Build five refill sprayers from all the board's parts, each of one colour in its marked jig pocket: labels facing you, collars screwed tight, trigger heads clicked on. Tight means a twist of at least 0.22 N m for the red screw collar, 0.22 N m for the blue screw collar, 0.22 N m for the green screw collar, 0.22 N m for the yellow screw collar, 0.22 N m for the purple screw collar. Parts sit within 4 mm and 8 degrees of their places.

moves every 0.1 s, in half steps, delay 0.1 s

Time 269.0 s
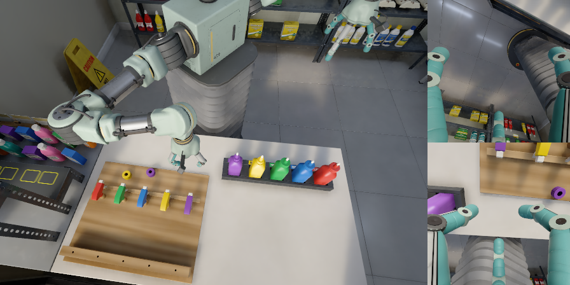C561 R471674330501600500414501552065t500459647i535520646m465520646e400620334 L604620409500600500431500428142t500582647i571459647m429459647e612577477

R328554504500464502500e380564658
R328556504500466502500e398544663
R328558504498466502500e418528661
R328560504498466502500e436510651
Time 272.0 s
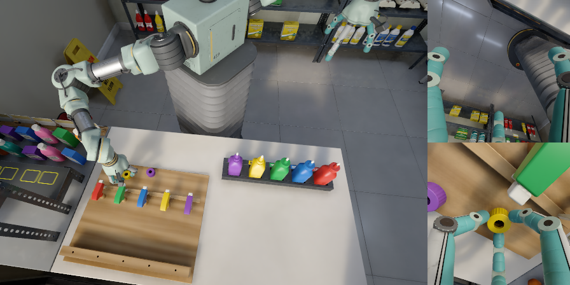C561 R401716330500600500400500503032t500477645i521512645m479512646e369640391 L604620409500600500431500428142t500582647i571459647m429459647e612577477

Rt500513496i485491494m516492494
Rt500516493i479488489m521489489
hold
R498502504
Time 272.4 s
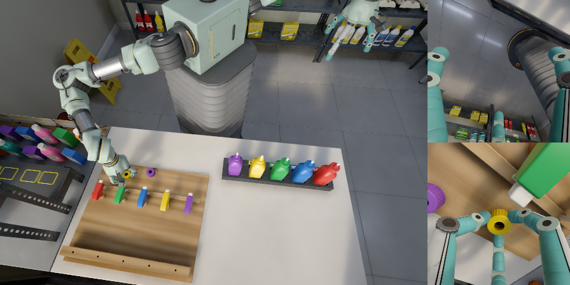C561 R402716330500600500400500503029t500479646i520511646m479511646e369641391 L604620409500600500431500428142t500582647i571459647m429459647e612577477

hold
R498502504
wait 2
R498470504
R500434504
R504388502500498500500e490442500
R516358502500492500500i480490490e492432492
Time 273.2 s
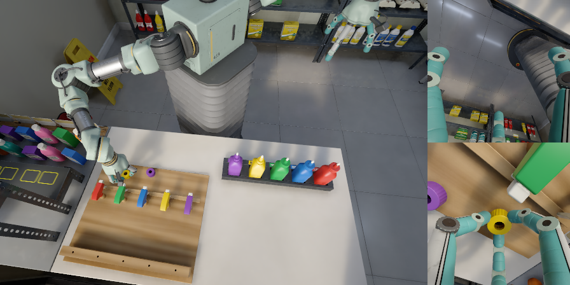C561 R401713330500600500400500503029t500478646i520511646m480512646e369638391 L604620409500600500431500428142t500582647i571459647m429459647e612577477

R540346503500482500500e496430478
R570352503502470500500e503432454
R604374501502454500500e509442430
R630400500502442500500e521456400
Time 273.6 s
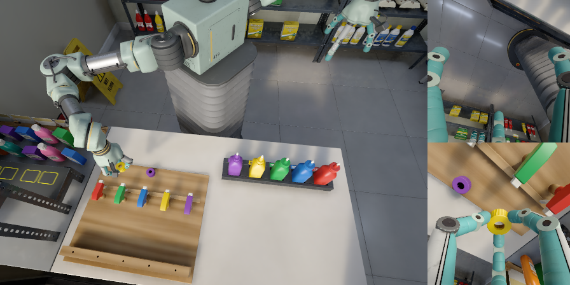C561 R406690330500600499400500495029t500478646i520511646m480512646e368627389 L604620409500600500431500428142t500582647i571459647m429459647e612577477

R650424500500432500500e536472376
R662442502500428500500
R666452502500426500500
R668458504500426498500
